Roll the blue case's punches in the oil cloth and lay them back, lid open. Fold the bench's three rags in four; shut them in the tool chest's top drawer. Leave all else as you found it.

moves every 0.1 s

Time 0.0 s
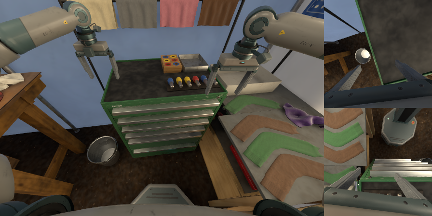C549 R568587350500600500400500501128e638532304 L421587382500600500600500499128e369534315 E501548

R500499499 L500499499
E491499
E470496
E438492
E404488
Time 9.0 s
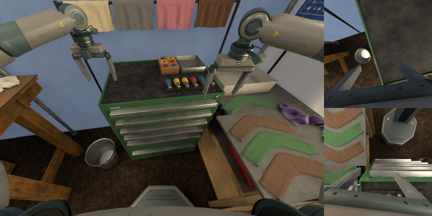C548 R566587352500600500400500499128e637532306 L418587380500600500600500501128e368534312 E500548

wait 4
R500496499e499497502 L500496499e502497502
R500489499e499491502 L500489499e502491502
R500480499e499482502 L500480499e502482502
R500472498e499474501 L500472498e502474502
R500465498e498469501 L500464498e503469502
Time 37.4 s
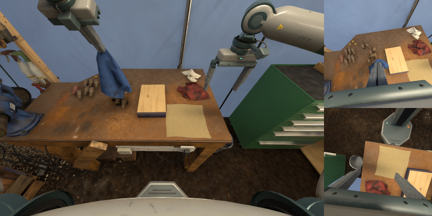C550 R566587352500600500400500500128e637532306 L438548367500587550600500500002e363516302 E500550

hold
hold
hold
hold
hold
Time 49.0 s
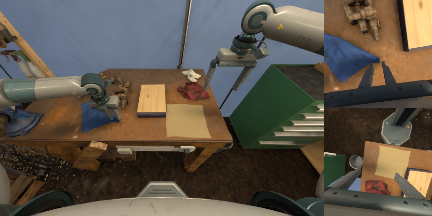C550 R566587352500600500400500500128e637532306 L431635344500600510600500500030e355555301 E500550

L536478495510500500500e519491522
L547489495515499500500
L554497496517499500500
L559501496519499500500
L560502496520499500500
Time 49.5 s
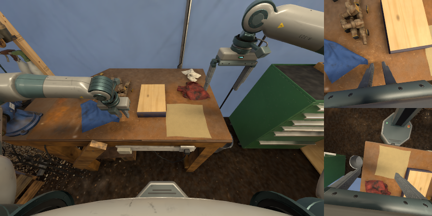C550 R566586352500600500400500500128e637532306 L447629343499596527600501501030e365554312 E500550

L560503496519500499500
L558504497518500499500
L552508499514500499500
L546511502510500499500
L539515505506500499500
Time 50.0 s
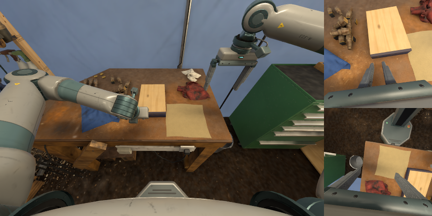C550 R566586352500600500400500500128e637532306 L467631342499589546600500501030e387563327 E500550

L533517507
L526516509
L520512511501500500500
L513508511
L507503509
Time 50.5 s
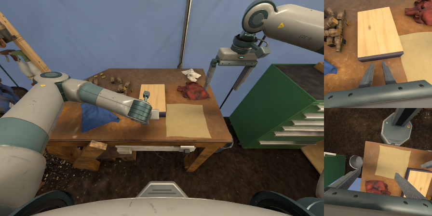C550 R566586352500600500400500500128e637532306 L478637346499587550600500502030e398568332 E500550

L502501506
L500499503
hold
hold
hold
hold
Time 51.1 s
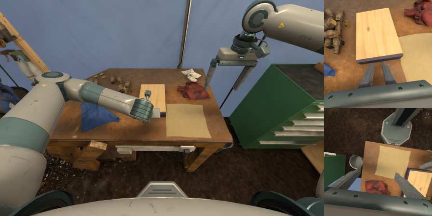C550 R566586352500600500400500500128e637532306 L480638348499587550600500501030e398568332 E500550

hold
hold
L498499498
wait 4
L499500500
L499500501
L500500502
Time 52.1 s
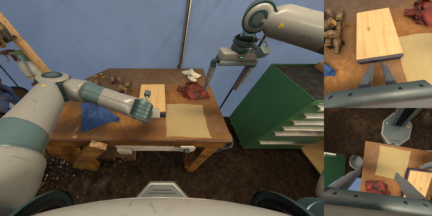C550 R566586352500600500400500500128e637532306 L479638348499587550600500501030e398568332 E500550

L500499503
L500499503
L499499503
L499499503
L499499503
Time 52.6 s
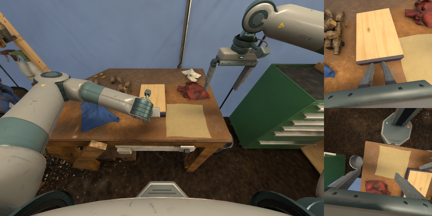C550 R566586352500600500400500500128e637532306 L479638350499587550600500502030e398568332 E500550

L499499503
L500499503
L500499504
L499499499
hold
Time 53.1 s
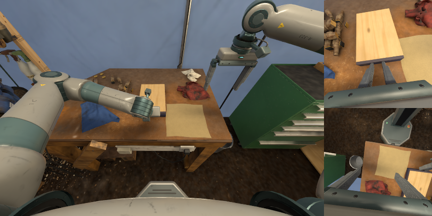C550 R566586352500600500400500500128e637532306 L480638351499587550600500502030e398568332 E500550

hold
hold
hold
hold
L500499500
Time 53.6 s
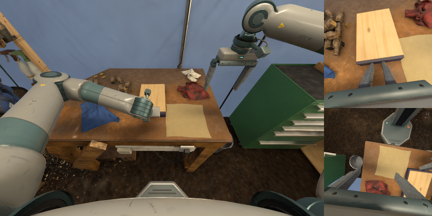C550 R566586352500600500400500500128e637532306 L479638350499587550600500502030e397568332 E500550

L500499501
L500498501
L500497501
L499495501
L499494501
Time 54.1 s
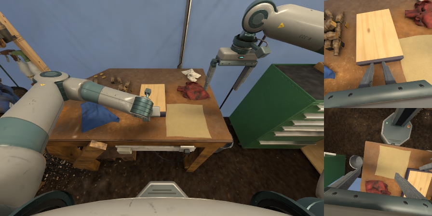C550 R566586352500600500400500500128e637532306 L480638351499587550600500501030e398567332 E500550

L499493501
L499492502
L499492500
L499490500
L499490500
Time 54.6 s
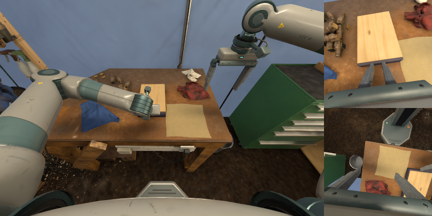C550 R566586352500600500400500500128e637532306 L479635351499587550600500502030e397565332 E500550

L499490500
hold
hold
hold
L500498499
hold
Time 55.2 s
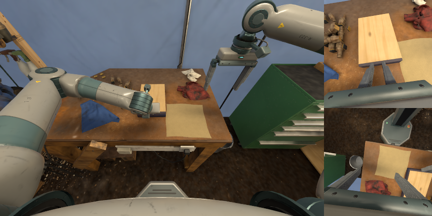C550 R566586352500600500400500500128e637532306 L479633352499587550600500502030e397564332 E500550

hold
R493505503500500502460 L496497501498501498470
R485512508500500504460 L492493503496501496500
R474522515500500507460 L486488507492503493500
R465529521500499510460 L482485510489504490500
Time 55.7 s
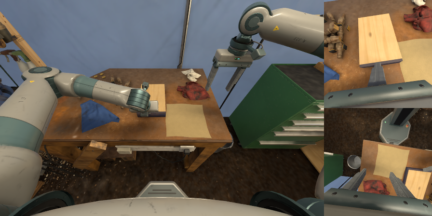C550 R564588353497600500400497500088e635534308 L478632353501588548600498501000e392562331 E500550

R459534524500499512460 L480481512488505488500
R457536526501499513460 L479480513487505487500
R456536527501500513460 L479480515487505487500
R456536527501500513486e482527519 L479482517487504488500
R456535528501500512500e479526520 L479487523488503488500
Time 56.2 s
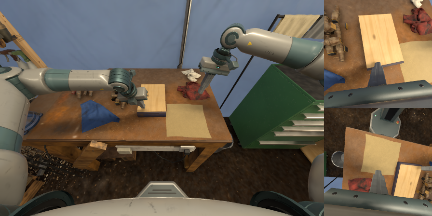C550 R549601363482598499402482499000e630544315 L471625357517593532598483496000e375557320 E500550

R455534529501500512500e476526521 L478493528488503488500
R455533530501500511500 L477501534489502488500
R454531530500500511500 L477504537489502488500
R454530530501500511500 L477507539490501489500
R454530529501500511500 L478507539490501489500
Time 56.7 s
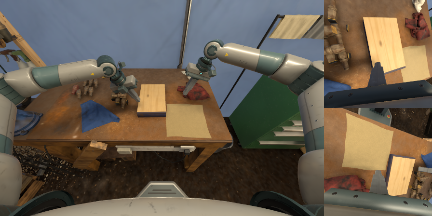C550 R530616375466594499406466499000e620554323 L462625371534593515594466497000e368559314 E500550

R455530529501500511500 L478508539490501490500
R456530527501500510500 L479508537490501490500
R461528524501500509500 L483510532492501492500
R468526518501501507500 L489512524494501494500
R476523511 L495515515
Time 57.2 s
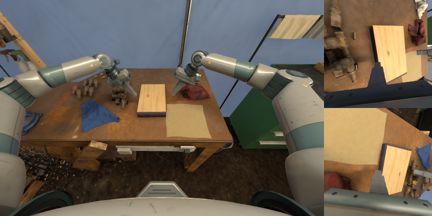C550 R514627386455589499411455498000e608565329 L454629384546589502589454501000e371564315 E500550

R483521505 L501517507498500498500
R487520501 L505518502
R490520499 L506518500
R492517499500500500500 L505516499
R494513499 L504514499
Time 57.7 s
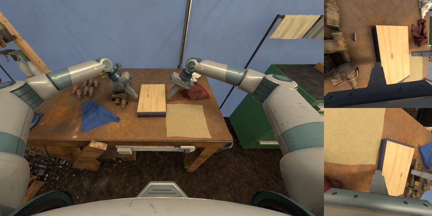C550 R509635387453588499412453499000e603570330 L455635387547588501588453502000e373568317 E500550

R496508499
L502504499
hold
R500499499
hold
hold
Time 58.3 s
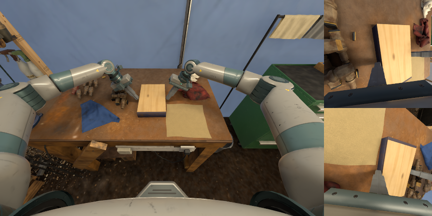C550 R507638387453588499412453499000e602571331 L456638387547588501588453502000e374569317 E500550

hold
hold
R501498498 L502498498
hold
R501498498
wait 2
L501499499
R499500499 L502500499
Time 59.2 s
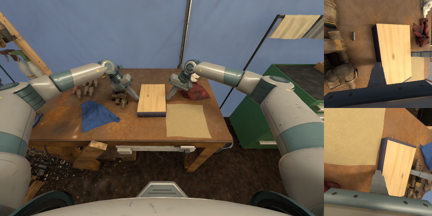C550 R507638387453588499412453499000e602571331 L456638386547588501588453502000e374569317 E500550

R498500499 L503500499
R498501499 L503501499
R498501499 L503501500
R498501499 L503501499501501501500
hold
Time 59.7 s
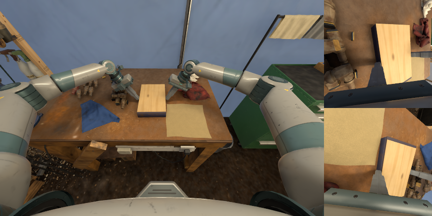C550 R507638387453588499412453499000e602571331 L457638387547588501588453502000e375570318 E500550

hold
R500500499 L503500499500500500500
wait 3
R498500498 L504500499
R497500498 L506500499
R495500498 L507500499
hold
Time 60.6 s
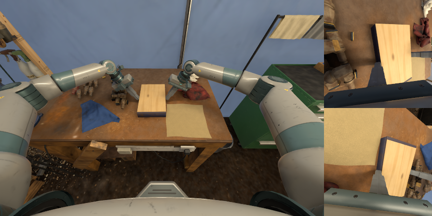C550 R506638387454589499411454499000e601571331 L457638387546589501589454501000e375570318 E500550

R495500498 L507500499
hold
R495500499 L508500499
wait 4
R494500498
hold
hold
hold
R495499498
R495498498 L508498499
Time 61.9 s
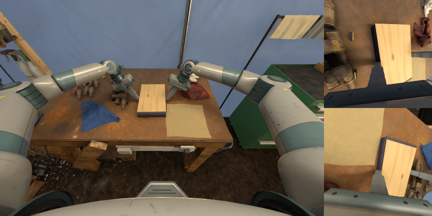C550 R506638387454589499411454499000e601571332 L457638387546589501589454501000e375569318 E500550

R495497498 L508497499
R494495498 L508496499
R494494498 L508495499
R494493498 L508493499
R494492498 L508492499
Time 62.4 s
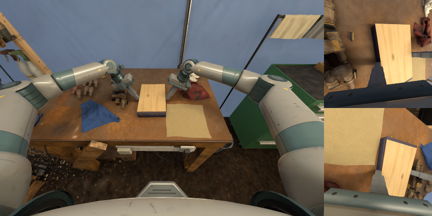C550 R506638387455589499411455499000e601571331 L457638386545589500589455502000e375569318 E500550

R494492499 L508492499
R494492498 L508492499
R494492498 L508492499
hold
R494494498
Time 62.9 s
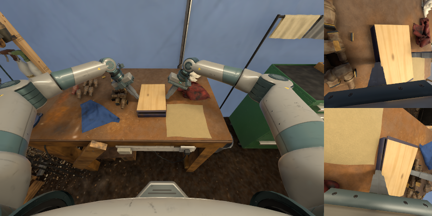C550 R506636387455589499411455499000e601570331 L457636387545589500589455502000e375568318 E500550

hold
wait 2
R494495499501499503500 L508495499
R494492499502499503500 L508492499502500497500
R494488500503499504500 L508488500503500496500
R494483501503499505500 L508483500504500495500
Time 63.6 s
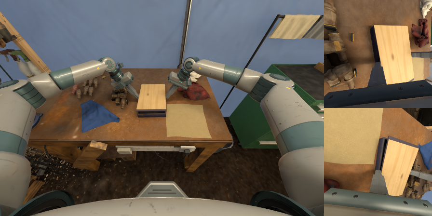C550 R506635387454589499411454499000e601569331 L457635387545589501589455502000e375568318 E500550

R494480502504500506500 L509480501504501494500
R493478503504500507500 L509478502504501493500
R493478503505500507500 L509478503504501493500
R493477504505500507500 L510477504505501493500
R493478505505499507500 L510477505505501493500
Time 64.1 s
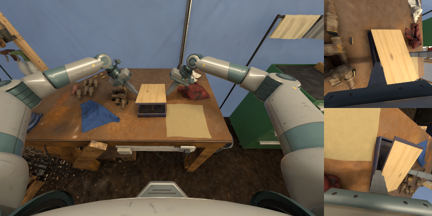C550 R506628389449586503414449497000e605568330 L457628388550586505586450499000e372566316 E500550

R492478506504499507500 L510477506505501493500
R492478507504499507500 L510478507505501493500
R493479507504499506500 L509478508505501493500
R493479508505499506500 L509479509505501493500
R493480509505499506500 L509479509505501494500
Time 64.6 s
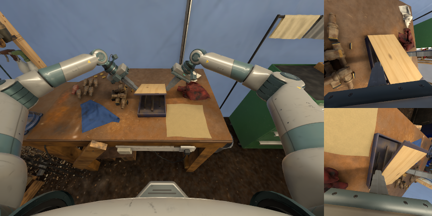C550 R506621392445583506417445494000e606567330 L457622391555583509584445497000e371566315 E500550

R493481510505499507500 L509480510504501494500
R493481510505499507500 L509480511504501494500
R492482511504499507500 L509481512504501493500
R493482512504499506500 L509481512505501493500
R492483512504499506500 L510482513505501493500
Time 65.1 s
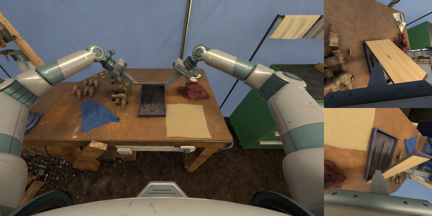C550 R506615396440579509420441491000e607566329 L457615396560579512580441494000e371565316 E500550

R493484513505499506500 L509483513505501494500
R492485513505499506500 L509484514505501494500
R492485514504499506500 L509484514505501495500
R492486514504499505500 L509485515
R493486515504500504500 L509485516504501497500
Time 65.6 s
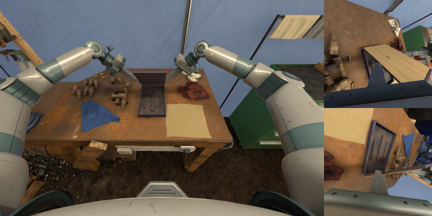C550 R506610403436575513424437487000e606566330 L457610402563576516577437490000e372565317 E500550

R493487515505500502500 L509486516504501497500
R493488516505500502500 L509487517505501498500
R493489516 L509488517505501498500
R493490517504499502500 L508489517505501498500
R493491517504499502500 L508490518505500498500
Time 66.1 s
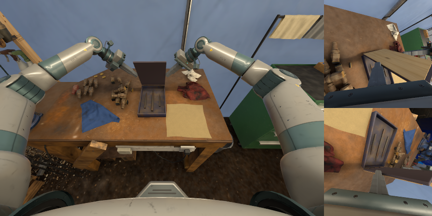C550 R506606410435574516424437484000e603565332 L457606409564575519577437486000e376564320 E500550

R493491517505499501500 L508491518
R493492518505500501500 L509492518504500498500
R493493518 L508492519504501498500
R493494517504500502500 L508494517504501498500
R493496514 L509495514504501499500
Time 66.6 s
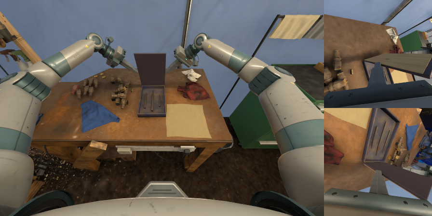C550 R505604417435573520424438482000e598564333 L457604416564573522576438484000e380563322 E500550

R493497509503499502500 L509496510
hold
hold
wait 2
R494499498
R493499500 L509498501
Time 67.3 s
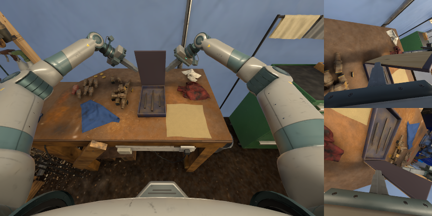C550 R505603419435573521424438480000e597564334 L457604418564573523577438483000e382563324 E500550

R493498503501499501500 L509497504502501498500
R493498505502499501500 L509497506
R493498506 L509497507
R493499506502500501500 L509498506502500499500
R493499505502500501500 L509498506502500499500
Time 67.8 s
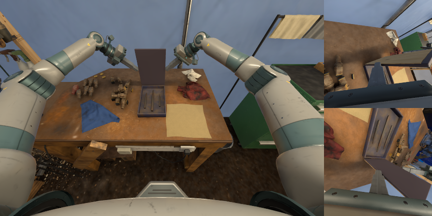C550 R505603422435573522424438480000e595563335 L457603421564573524577438482000e383563325 E500550

R493499505 L509498506
R493499506502499501500 L509498507502501499500
R493499506502499501500 L509498507503501498500
R493500506 L509498507
R493500506502499501500 L509499507
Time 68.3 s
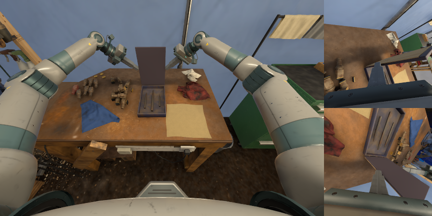C550 R505603425435572524424439479000e593563335 L457603424564572526577439481000e385563326 E500550

R493500506 L509499507502501499500
R493500506502499501500 L509499507502501499500
R493500506 L509499507
R493500505502499501500 L509499506502501499500
R493501505 L509500506502501499500
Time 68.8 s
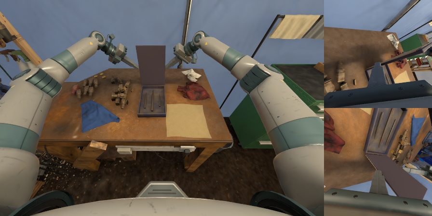C550 R505603428435572525424439477000e590563336 L457604427564572527577439480000e388563327 E500550

R493501505502499501500 L509500506
R492501505502500501500 L509500506502501499500
R492501506 L509500507502501499500
R493501506502499501500 L509500507503501499500
R493502505502499501500 L509501506
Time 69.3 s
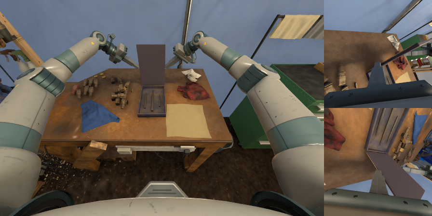C550 R505604431435571526424439477000e588563337 L457604430564572528577440479000e390563329 E500550

R493502505 L509501506
R492502505502499501500 L510501506502501499500
R493502504502499501500 L510501505
R493502503 L509501504
R493501500 L509500501
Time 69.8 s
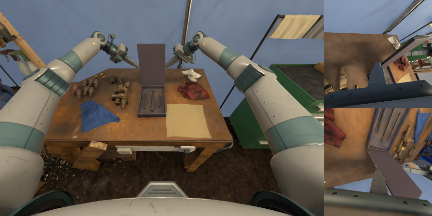C550 R505604434435571528424440475000e586563338 L457605433564571530577440478000e393564330 E500550

L509500499501501498500
hold
hold
hold
R493500497 L509499498
R493500498501499501500 L509499499501501500500
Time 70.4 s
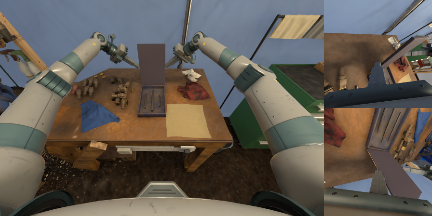C550 R505605434435571528424440475000e585564338 L457605433564570530577440478000e394567330 E500550

R493501499502499500500 L508500500502500500500
R494501500503500500500 L508500501503500501500
R494501501504500499500 L508500501504500501500
R494501501504500499500 L508500502504500501500
R494501501504500499500 L508500502504500500500
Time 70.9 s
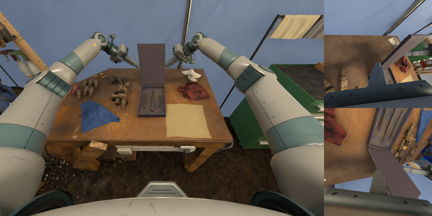C550 R505605435436571531423442474000e586564337 L457605434562571533578442477000e393567329 E500550

R494501501504500499500 L507501502504500500500
R494501501504500499500 L507501502504500500500
R494501501504500499500 L507501502504500501500
R494501500 L507501501504500501500
R494502501504500499500 L507501502504500501500
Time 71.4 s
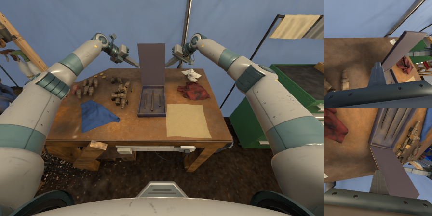C550 R505605437438570535421445472000e587564337 L456605436561570537580445475000e392568329 E500550

L507501502504500501500
R494501500
R494501498502499500500
hold
hold
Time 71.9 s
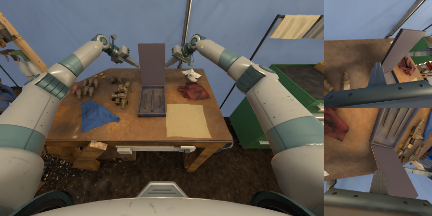C550 R505606438439570538420447471000e587564337 L456606437559570540581447474000e392568328 E500550

R494500497500499501500
hold
hold
hold
R494501498501499500500 L508500499502501500500
R494501499503500499500 L508500500503501501500
